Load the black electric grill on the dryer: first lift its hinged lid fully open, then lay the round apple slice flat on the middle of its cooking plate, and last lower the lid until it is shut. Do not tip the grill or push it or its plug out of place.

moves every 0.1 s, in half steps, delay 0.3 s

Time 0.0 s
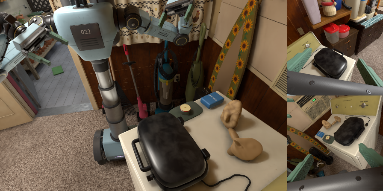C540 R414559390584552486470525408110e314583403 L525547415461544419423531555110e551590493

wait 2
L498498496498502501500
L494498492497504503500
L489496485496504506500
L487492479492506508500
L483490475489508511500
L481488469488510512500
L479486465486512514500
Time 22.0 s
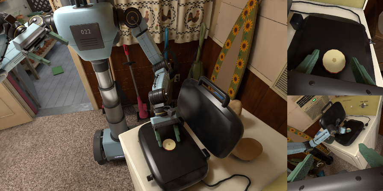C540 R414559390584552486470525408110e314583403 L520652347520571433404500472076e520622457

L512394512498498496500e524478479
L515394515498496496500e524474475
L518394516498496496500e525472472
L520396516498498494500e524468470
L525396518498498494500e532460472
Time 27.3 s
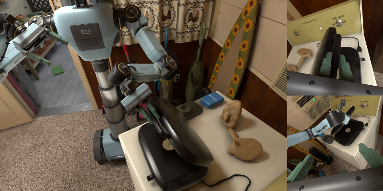C540 R414559390584552486470525408110e314583403 L503610340558555441420551469018e518603424

L462586486506500484500
L469584489507500486500
L477576492506500489500
L484564494504502490500
L490552496503502492500
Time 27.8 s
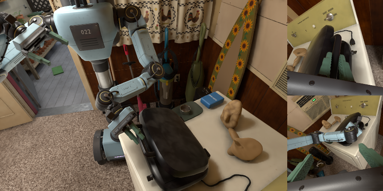C540 R414559390584552486470525408110e314583403 L488635334568548444431567473018e499609419

L493542499502500495500
L495536498503500497500
L496530500503500497500
L497522499503500497500
L498518501501500497518
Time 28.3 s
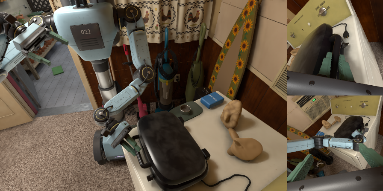C540 R414559390584552486470525408110e314583403 L485649333572543445437573475018e492611419

L498510501
hold
hold
hold
hold
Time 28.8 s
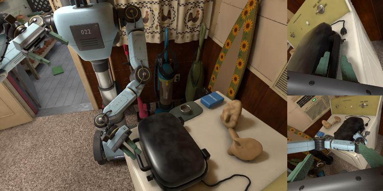C540 R414559390584552486470525408110e314583403 L484655332573542446439575476035e487611419

L485490511
L469480524500500500540
L454472534500500500540
L446464538500500500540
L436452539500500500540
L429442543500500500540
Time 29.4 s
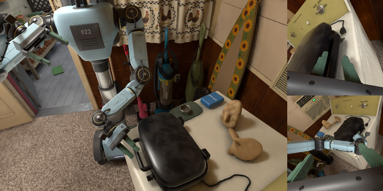C540 R414559390584552486470525408110e314583403 L480652336573542446439575476047e487613420

L432440539502498499527
L441444531
L456456520
L469468515
L484484509
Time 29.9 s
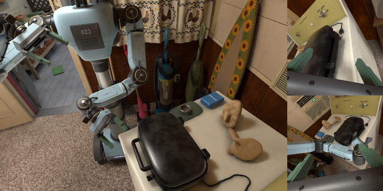C540 R414559390584552486470525408110e314583403 L462638347573543446439575477110e481612419

hold
hold
hold
hold
hold
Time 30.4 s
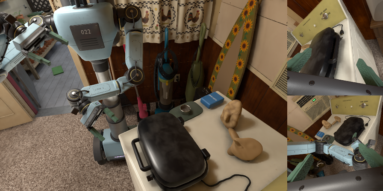C540 R414559390584552486470525408110e314583403 L456633350573542447439576476110e479611419

hold
hold
hold
hold
hold
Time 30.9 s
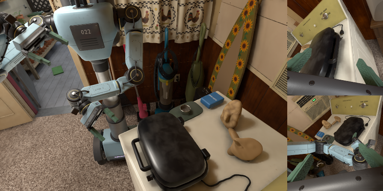C540 R414559390584552486470525408110e314583403 L456633349573542447439576476110e479611418

hold
hold
hold
hold
hold
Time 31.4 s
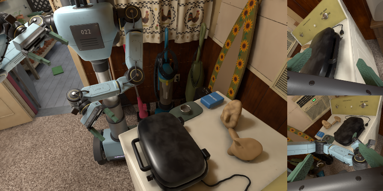C540 R414559390584552486470525408110e314583403 L456633349573542447439576476110e479611418

done
